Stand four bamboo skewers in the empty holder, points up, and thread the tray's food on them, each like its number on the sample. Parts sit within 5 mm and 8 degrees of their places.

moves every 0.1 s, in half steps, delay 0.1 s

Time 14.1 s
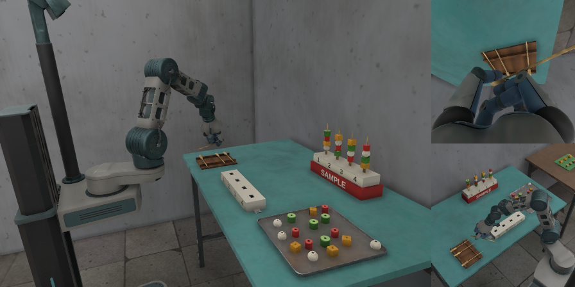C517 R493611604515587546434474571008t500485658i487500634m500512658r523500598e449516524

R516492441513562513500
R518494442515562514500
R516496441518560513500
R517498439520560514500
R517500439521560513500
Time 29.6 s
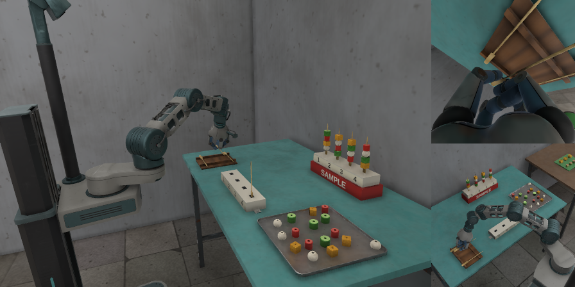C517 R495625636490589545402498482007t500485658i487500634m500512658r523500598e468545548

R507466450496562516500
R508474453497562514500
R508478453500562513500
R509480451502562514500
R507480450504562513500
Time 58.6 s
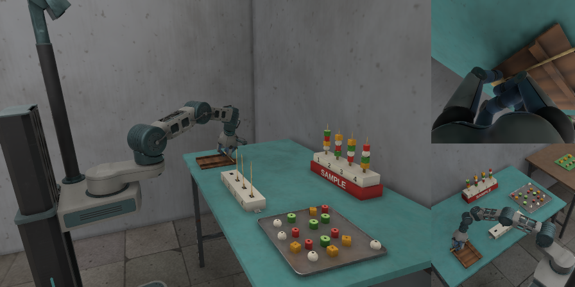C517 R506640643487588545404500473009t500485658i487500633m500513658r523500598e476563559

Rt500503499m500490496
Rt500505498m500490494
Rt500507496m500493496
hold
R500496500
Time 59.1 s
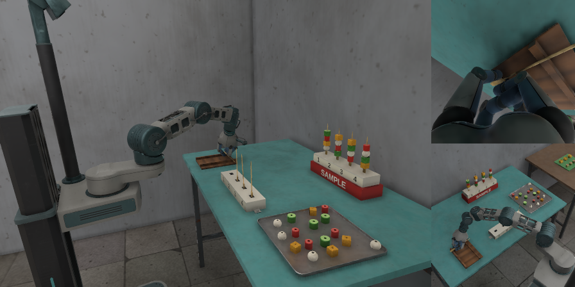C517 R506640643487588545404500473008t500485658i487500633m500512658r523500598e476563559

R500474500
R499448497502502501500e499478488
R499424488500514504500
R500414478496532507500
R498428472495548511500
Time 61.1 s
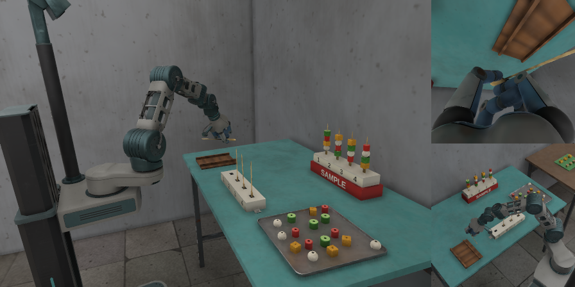C517 R507610613534583544501453588008t500486657i487500633m500512659r523500598e452523531

R498498463525560513500
R501498458525560513500
R498500459528558512500
R497504462530558511500
R499504462532558512500
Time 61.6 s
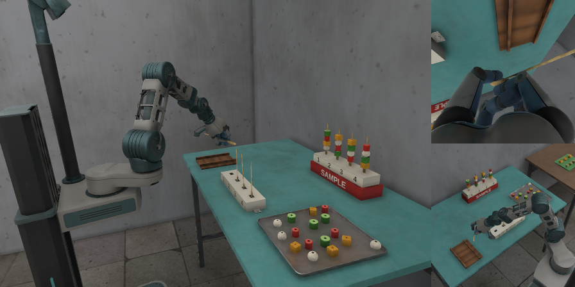C517 R507609604547578541545439565008t500486657i487500633m500512659r523500598e446519525

R499504462533556510500
R500504460536556509500
R497506461538554510500
R499506462539554511500
R499506462540552509500
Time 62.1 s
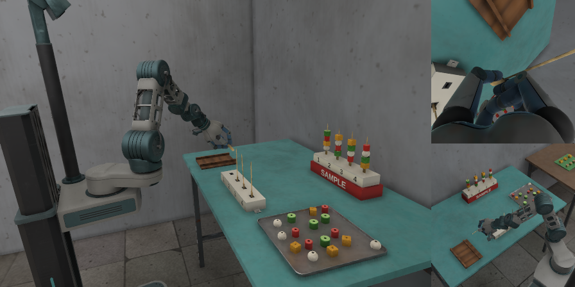C517 R507610592561570537574433506008t500486657i487500633m500512659r523500598e442518522

R499508462541552507500
R497508461544550506500
R499508462544548506500e488510501
R500508460546548505500
R500508460549548505500
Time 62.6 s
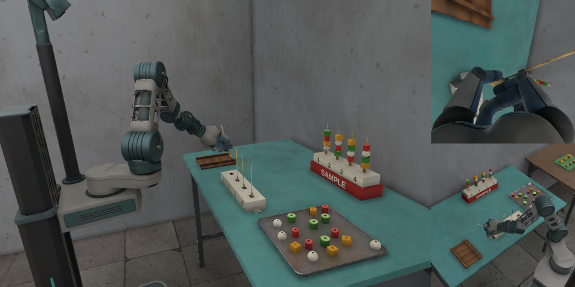C517 R507612583571562533569445454008t500486657i487500633m500512659r523500598e439519522

R498506463549546505500
R497508461549544505500
R500512460552542504500
R500520451551538501500
R499528448545534500500
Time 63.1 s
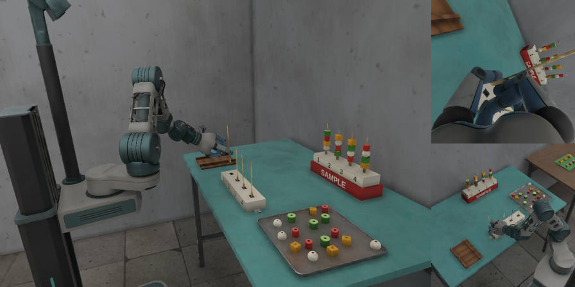C517 R507614572581551528543480412008t500486657i487500633m500512659r523500598e436523526

R499538457529522501500e490542520
R501542471
R501528485503502499500
R500510496502500501500
hold
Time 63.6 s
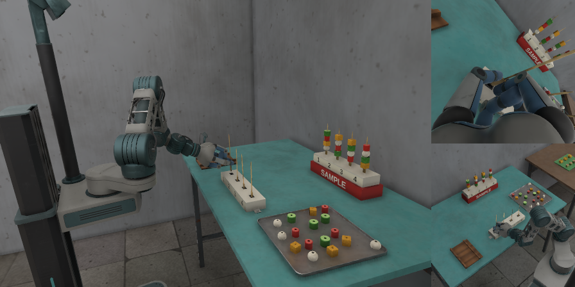C517 R507622563585546525528500404008t500486657i487500633m500512659r523500598e434532530

R500500500
hold
hold
hold
hold
R502508501496504498500
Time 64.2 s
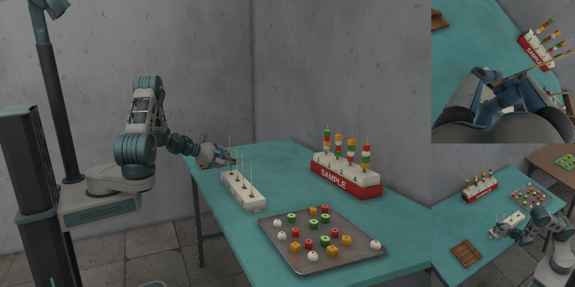C517 R507622563585546525528501404008t500486657i487500633m500512659r523500598e434532530

R502516501494506499500
R501520503
R502520501
R501524498
R500528500
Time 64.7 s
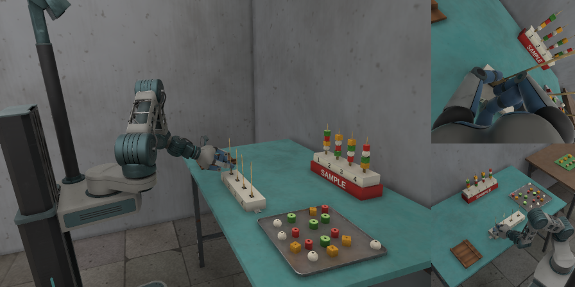C517 R508627563586546522525498403008t500486657i487500633m500512659r523500598e434535534

R500530500
R500528500
R500518500
hold
hold
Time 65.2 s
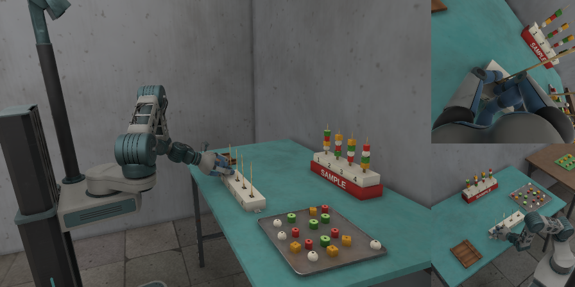C517 R508633563586546522525498403008t500486657i487500633m500513659r523500598e434541538

Rt500489500m500507500
Rt500490498
Rt500490498m500507500
Rt500493500m500507500
Rt500498502m500507500
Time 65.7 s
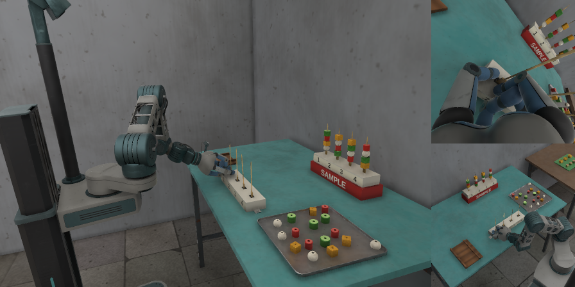C517 R508633563586546522525499403024t500476655i487500633m500519658r523500598e434541538

Rt500500502m500505500
Rt500502501m500502499
hold
hold
R480486495
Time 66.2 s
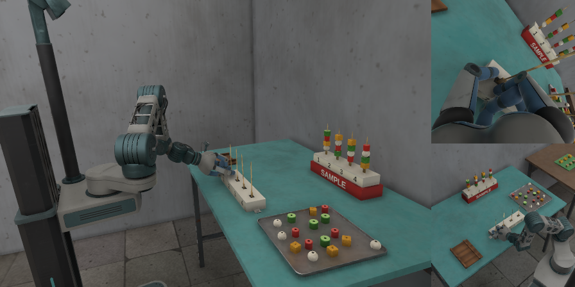C517 R508633563586546522525499403030t500475658i487500633m500524658r523500598e434541538

R459470488499500502500
R443446485498500508500
R444432483495502520500e475404398
R464424486489504539500e507392353
R487424494486502555500e529406344
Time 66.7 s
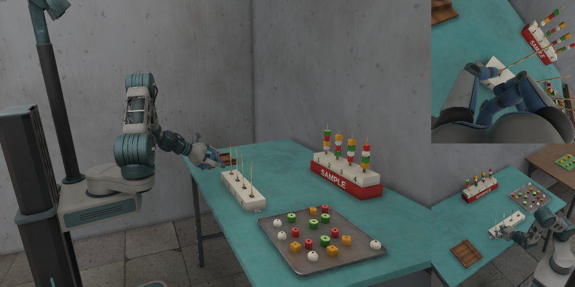C517 R496621560581555520525498403029t500476657i487500633m500524657r523500598e428528526

R504422504486500563500
R510420507486498564500
R510418507486498564500
R511420505486498564500
R512424504486498564500
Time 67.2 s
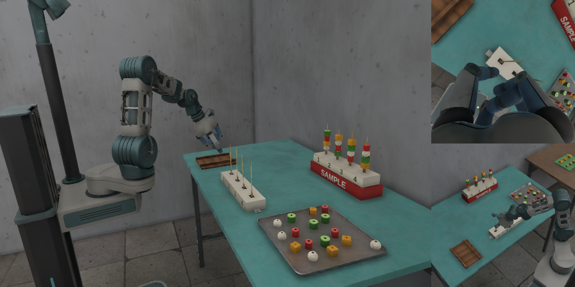C517 R496602560539592509525499403029t500476657i487500633m500524657r523500598e435513499

R512428504488500559500i498500498
R513438502489500544500
R510452498493500528500
R505472498
hold
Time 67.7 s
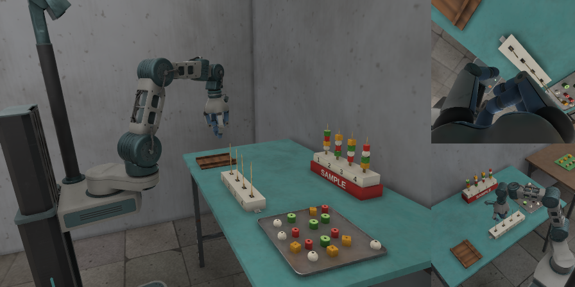C517 R497586560501600500526500403029t500476657i487500633m500524657r523500598e447516506

R500500500499500502500
hold
hold
hold
B500500495
B500500486
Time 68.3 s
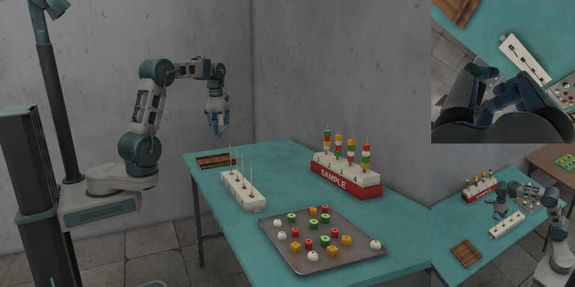C517 R497586560500600500526500403029t500476657i487500633m500524657r523500598e448516507

B500500475
R501498498 B500500466
B500500458
R501500498 B500500450
B500500442
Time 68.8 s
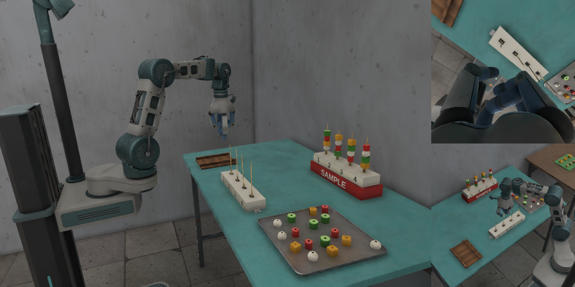C517 R503586548500600500516500401029t500476657i487500633m500524657r523500598e449516500

B500500436
R501500498 B500500431
B500500427
B500500423
B500500420
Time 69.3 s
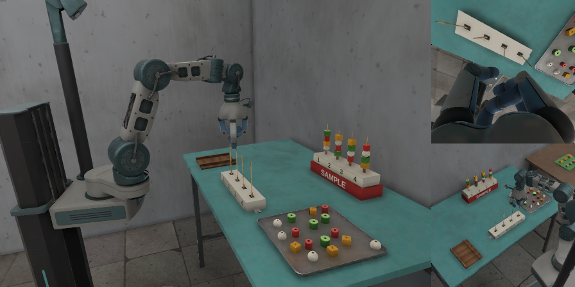C517 R512586515500600500491500400029t500476657i487500633m500524657r523500598e448516482

B500500419
B500500420
B500500421
B500500424
B500500428
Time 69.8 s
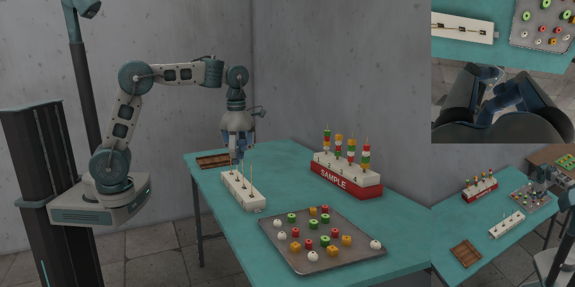C517 R512586474500600500462500408029t500476657i487500633m500524657r523500598e441516461

B500500433
B500500439
B500500446
B500500454
B500500462
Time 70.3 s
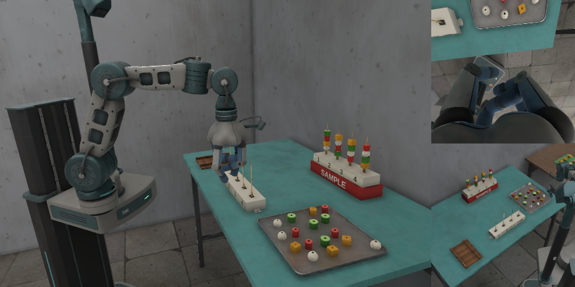C517 R503586441500600500440500420029t500476657i487500633m500524657r523500598e431516446

B500500472
R501500503 B500500481
B500500491
R501500503 B504500497
B516500501
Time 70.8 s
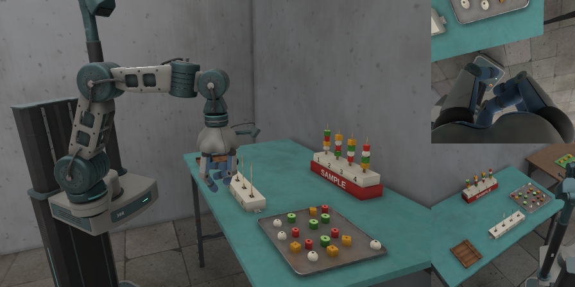C517 R497586429500600500433500426029t500476657i487500633m500524657r523500598e426516441

B530500501
B543500501
B552500500
B557500500
B557500500
